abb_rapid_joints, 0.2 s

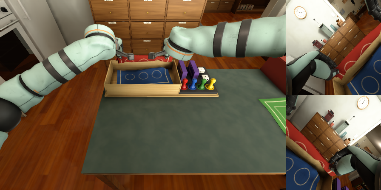R joints 127 49 -106 86 -145 61 -106, 743 -93 107, 34 -1 -94, 94 -3 34, 0, tips 11 38 102, 19 45 104, 2 49 105. L joints 90 42 -47 85 55 -87 81, 746 95 106, 34 -1 -94, -94 3 -34, 0, tips 15 -38 102, 18 -49 105, 3 -46 104. Torso joints 95. Base. Head 0 28. Camera 267 0 403, 67 0 -75, 0 -100 0
T_ROB_R: MoveAbsJ [126.7,48.5,-106.5,86.1,-145.3,61.5,-106.1], vmax, fine, tool0;
T_ROB_R: g_MoveTo 0.0;
T_ROB_R: Set_thumb [11.0,38.2,101.8];
T_ROB_R: Set_index [18.7,45.2,103.8];
T_ROB_R: Set_middle [1.9,49.3,105.1];
T_ROB_L: MoveAbsJ [89.7,41.6,-47.5,85.5,54.8,-86.6,80.6], vmax, fine, tool0;
T_ROB_L: g_MoveTo 0.0;
T_ROB_L: Set_thumb [14.6,-37.6,102.3];
T_ROB_L: Set_index [17.6,-49.3,105.2];
T_ROB_L: Set_middle [3.3,-46.3,104.2];
Set_torso [94.5];
Set_base [0.0,0.0,0.0];
Set_head [0.1,28.0];

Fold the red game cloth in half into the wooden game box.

T_ROB_R: MoveAbsJ [127.0,49.0,-106.7,87.7,-145.8,62.3,-105.5], vmax, fine, tool0;
T_ROB_R: Set_thumb [16.3,62.4,87.9];
T_ROB_R: Set_index [16.4,28.9,95.3];
T_ROB_R: Set_middle [3.5,38.3,99.6];
T_ROB_L: MoveAbsJ [89.1,42.0,-47.3,87.1,55.1,-87.7,81.6], vmax, fine, tool0;
T_ROB_L: Set_thumb [17.1,-62.5,87.7];
T_ROB_L: Set_index [16.7,-27.8,94.9];
T_ROB_L: Set_middle [3.9,-38.2,100.1];
Set_base [-0.1,0.0,0.0];
